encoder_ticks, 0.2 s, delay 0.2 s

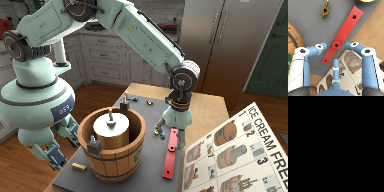R joints 7 53 66 1 55 -8, 618 -77 75, -1 0 -100, 100 0 -1, 54, tips 0 -35 146, 30 17 146, -30 17 146. Torso joints 291. Base. Camera 616 -480 499, -23 82 -53, 96 28 2
2128,2647,2797,2063,2676,1957,54,0,-35,146,30,17,146,-30,17,146,291,0,0,2048

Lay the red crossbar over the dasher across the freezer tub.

2128,2657,2793,2063,2669,1956,46,0,-30,146,26,15,146,-26,15,146,291,0,0,2048
